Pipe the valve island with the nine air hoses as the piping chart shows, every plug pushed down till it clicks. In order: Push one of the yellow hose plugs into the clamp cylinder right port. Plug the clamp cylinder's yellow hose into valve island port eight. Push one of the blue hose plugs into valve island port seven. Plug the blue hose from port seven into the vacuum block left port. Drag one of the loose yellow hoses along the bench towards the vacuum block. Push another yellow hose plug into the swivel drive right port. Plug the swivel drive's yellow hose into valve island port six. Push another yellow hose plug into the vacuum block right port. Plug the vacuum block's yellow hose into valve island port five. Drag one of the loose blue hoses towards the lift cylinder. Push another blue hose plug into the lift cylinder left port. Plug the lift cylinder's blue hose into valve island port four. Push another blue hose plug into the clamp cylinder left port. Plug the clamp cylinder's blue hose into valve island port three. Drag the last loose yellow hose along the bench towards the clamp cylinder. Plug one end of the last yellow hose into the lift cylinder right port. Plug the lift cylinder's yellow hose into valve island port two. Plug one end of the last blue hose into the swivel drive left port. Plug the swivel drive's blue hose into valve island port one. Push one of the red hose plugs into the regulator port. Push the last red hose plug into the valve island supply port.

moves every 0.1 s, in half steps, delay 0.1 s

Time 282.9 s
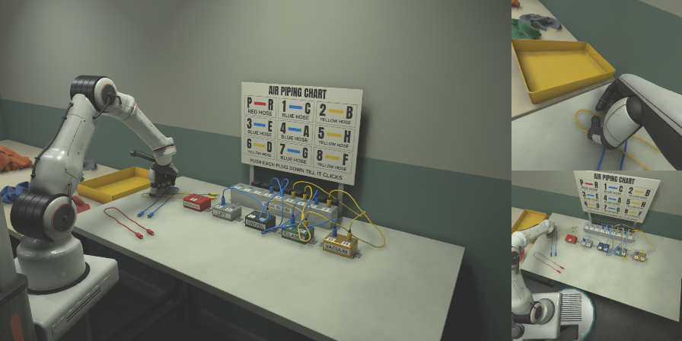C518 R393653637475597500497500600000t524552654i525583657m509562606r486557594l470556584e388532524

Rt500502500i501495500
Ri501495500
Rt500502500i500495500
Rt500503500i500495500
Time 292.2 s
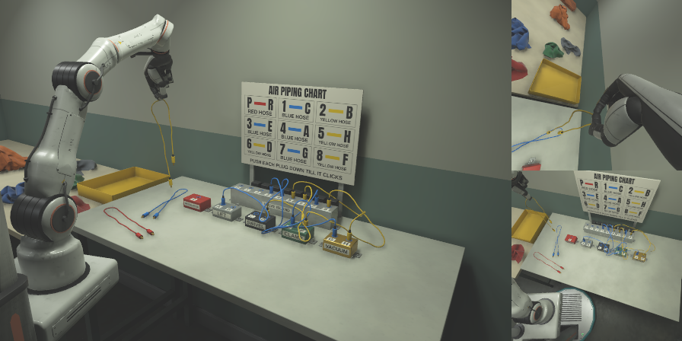C518 R409550633518598511448500585000t525556655i526574658m510564589r486561579l469559572e385522509

hold
hold
R501498489
R501496479
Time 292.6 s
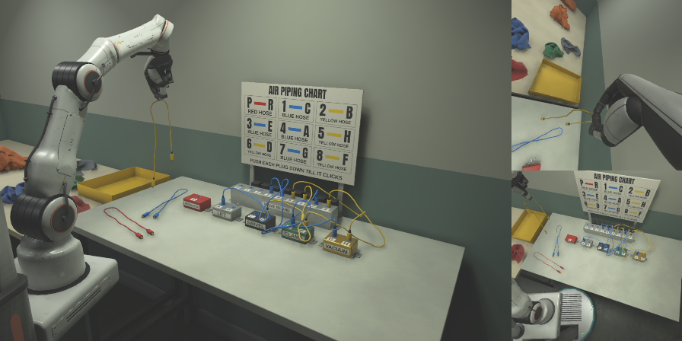C518 R409550632518598511448500585000t525556655i526574658m510564589r486561579l469559572e385522509

R502494462
R502492446500498500500t500506497i501494496
R507494427500496500500
R513496415498494501500i501493496
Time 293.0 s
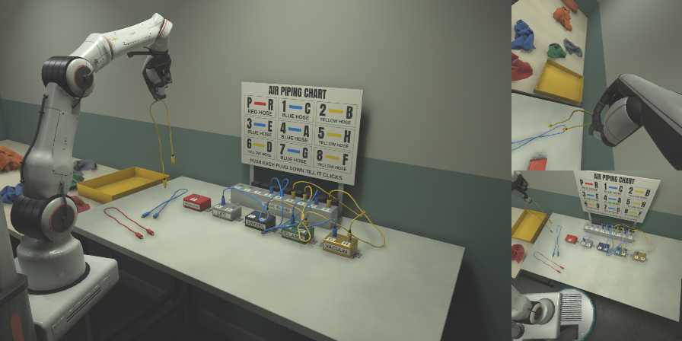C518 R409549622518598512447500585000t525557655i526574658m510564589r486561579l469559572e382518498

R519500404498492504500t501508496i502492495
R525502402497492503500i502491495
R531508402497490503500t501510495i502490494
R535514404495488504500i502489493
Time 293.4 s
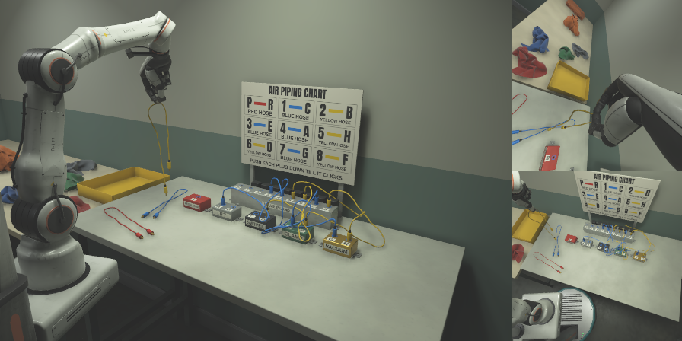C518 R414550601515598513441498581000t525557655i527573658m510564589r486561579l469559572e377514483

R540520407494488502500t501511494
R544524412494488502500
R549528415493486504500
R555532419493486504500
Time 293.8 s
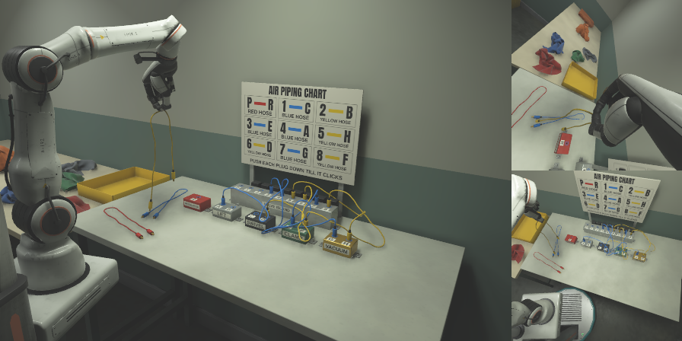C518 R422554584513598513435498576000t525557655i527573658m510564589r486561579l469559572e375513477

R559538420493486504500
R560542422493484504500
R564548424493482504500
R568552426493482504500
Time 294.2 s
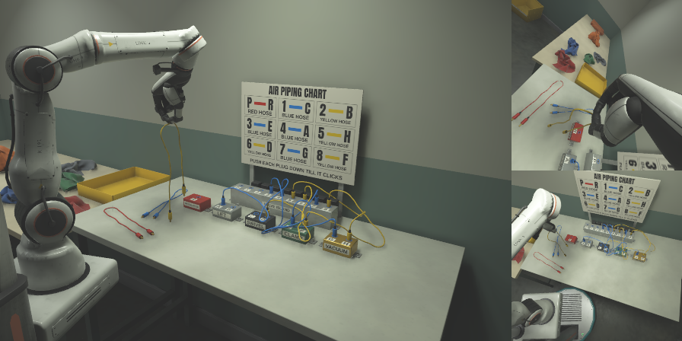C518 R435564566508599512426498567000t525557655i527573658m510564589r486561579l469559572e377513477

R571558426490482503500
R572560427490482503500
R575564431491482502500
R576568432491480502500
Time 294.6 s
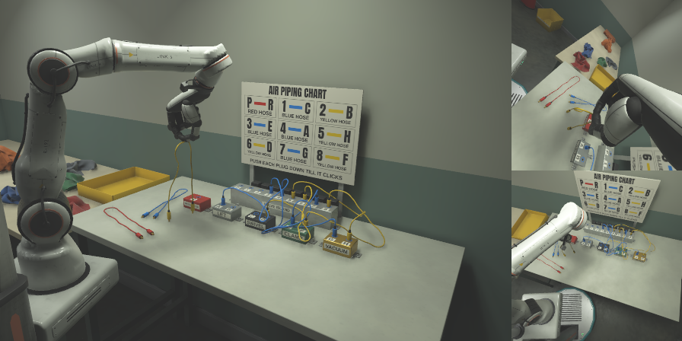C518 R448575552505599509418498558000t525557655i527573658m510564589r486561579l469559572e384514480

R578574431491480502500
R577576434491480502500
R578582431491478502500
R579586432493478501500
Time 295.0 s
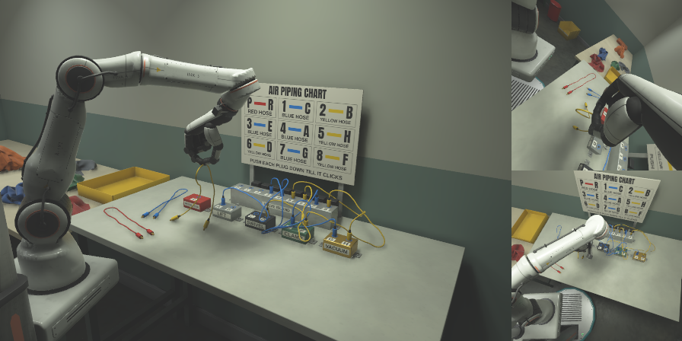C518 R466593536501600505410498543000t525557655i527573658m510564589r486561579l469559572e403520485

R581590431492478499500
R579592432492476499500
R579596432492476499500
R578600431490476498500
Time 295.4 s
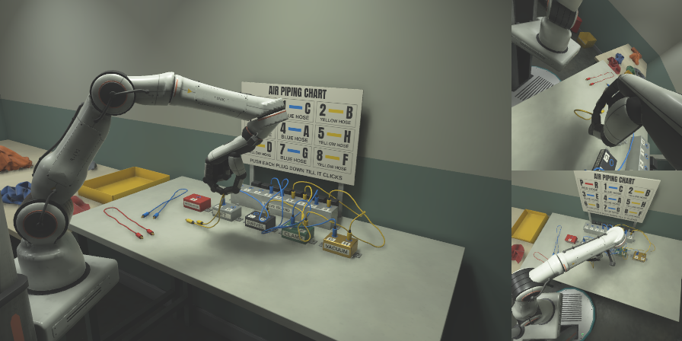C518 R483613521498600501404498527000t526557655i527573658m510564589r486561579l469559572e421530487

R578604431490476498500
R575604431490476498500
R569602433492476496500
R563594438492478496500
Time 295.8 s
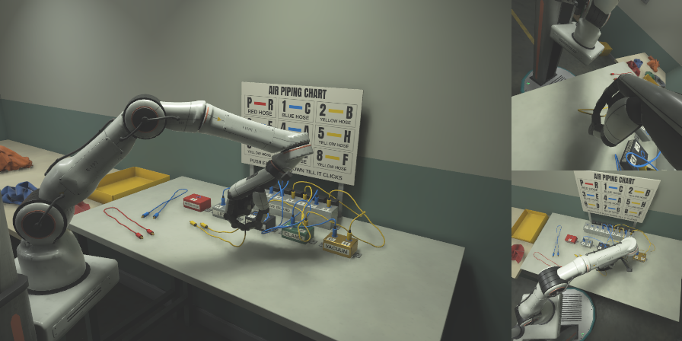C518 R497632508497600497401497512000t526557655i527573658m510564589r486561579l469559572e434541488

R550580448493480495500
R539564460493484495500
R526542471495490494500
R516526482496494495500
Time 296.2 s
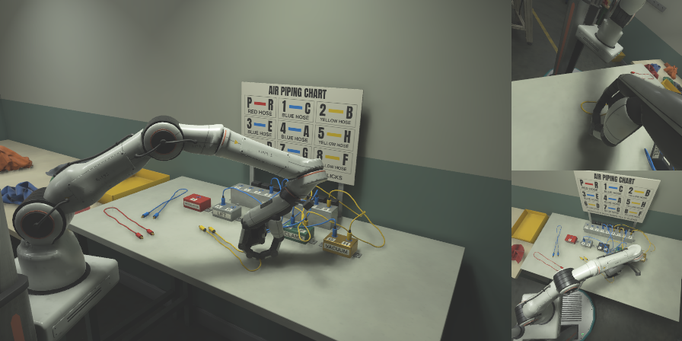C518 R507649497498600493400498500000t526557655i527573658m510564589r486561579l469559572e444555487

R506510492
hold
Rt500508496i501492495
Rt499505497i500494496
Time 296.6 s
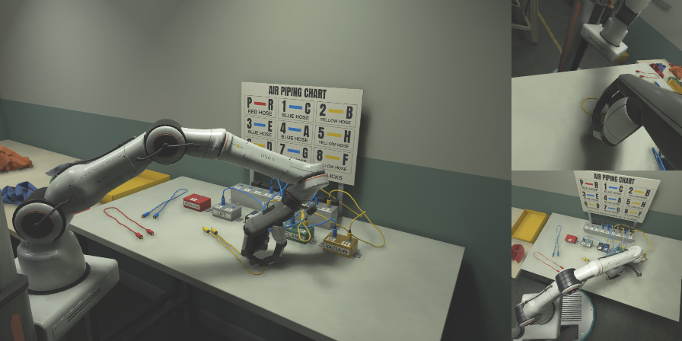C518 R509651496499600492400499498000t525557655i527573658m510564589r486561579l469559572e446557487

hold
Rt499500499i500501498m500500503r500499502l501499502
Rt499489500i499513499m499500506r500499505l501498504
Rt499483500i498519499m499496511r500497512l501497510
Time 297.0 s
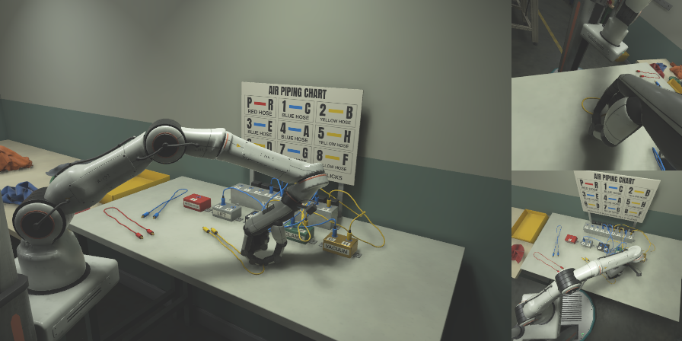C518 R509651496499600491400499498000t525556654i526575657m510564591r486560581l469559573e446557487

Rt500484501i498518500m499498512l501498506
Rt500491500l500499503
Rm500501505r500500503l500500502
hold
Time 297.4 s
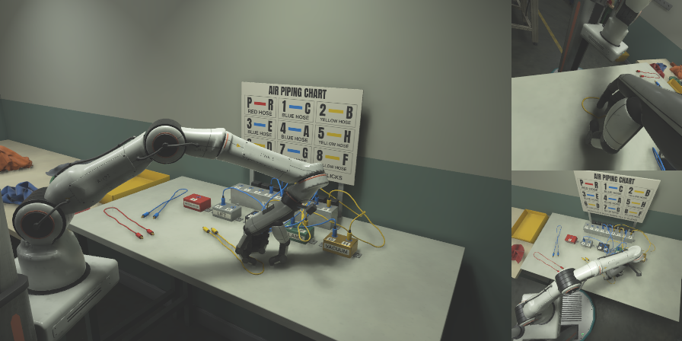C518 R509651496499600491400499498019t524538655i524595656m509561605r486557593l469556582e446557487

Rr500500502l500500502
Rl500500502
hold
Rl501499502
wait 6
R500496500
R500490500
R497482500
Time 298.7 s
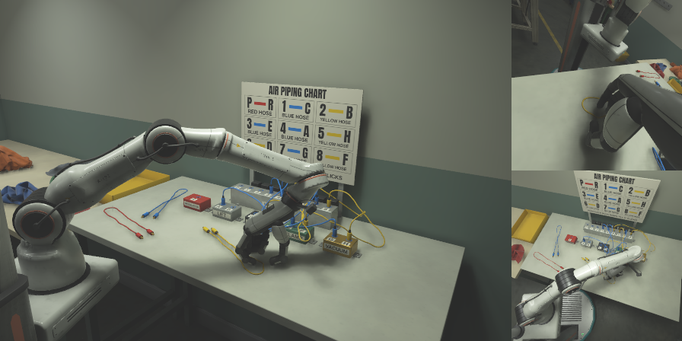C518 R509651496499600491400499498019t524538655i524595656m509561605r486557594l470555585e446557487

R497472500
R497464500
R497454500
R499450498
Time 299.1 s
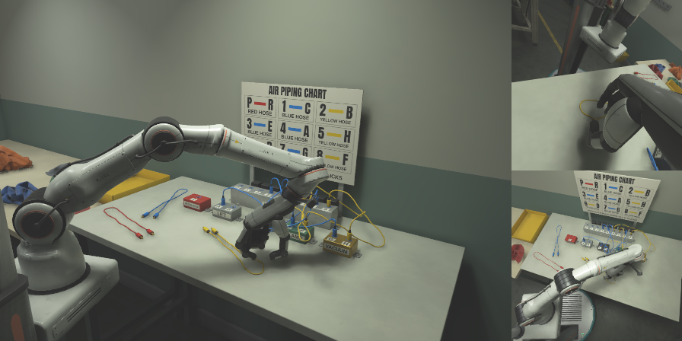C518 R509646496500600491400499498019t524538655i524595656m509561605r486557594l470555585e444555487

R499458498
R497470500
R497482500
hold
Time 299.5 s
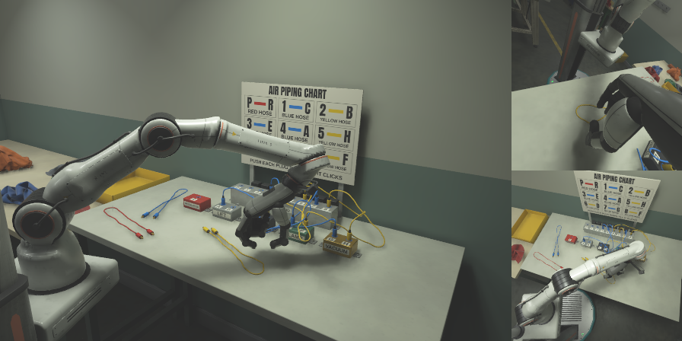C518 R509637496500600492400500498019t524538655i524595656m509561605r486557594l470555585e443552487

hold
hold
hold
hold
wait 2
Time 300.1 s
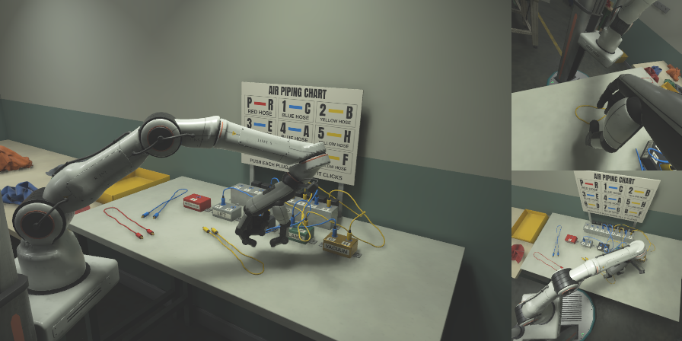C518 R509636496499600491400499498019t524538655i524595656m509561605r486557594l470555585e443552487

hold
R496498501
hold
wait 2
B496502500
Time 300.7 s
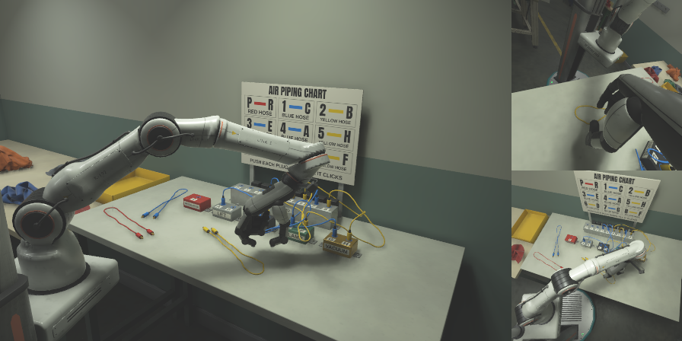C518 R509636496499600491400499498019t524538655i524595656m509561605r486557594l470555585e443552487

B484506500
B470511500
B463515500
B466514500
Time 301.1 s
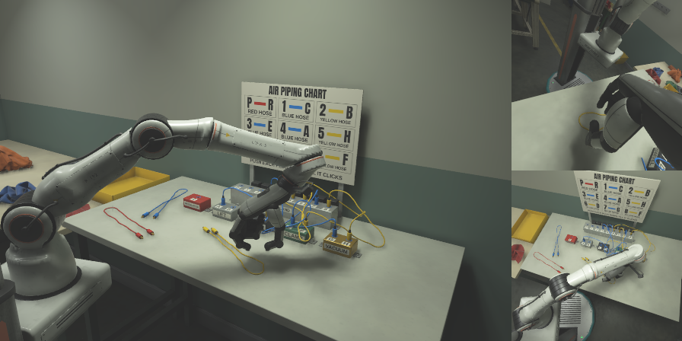C518 R503636488499600491400499498019t524538655i524595656m509561605r486557594l470555585e439552481

B478509500
R501502504
hold
hold
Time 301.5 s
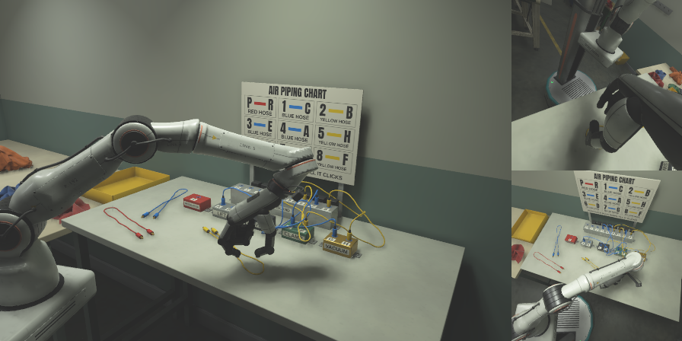C518 R498636481500600492400500498019t524538655i524595656m509561605r486557594l470555585e432552472

hold
hold
R497488500t500505500i500495500
R497480500500500497500
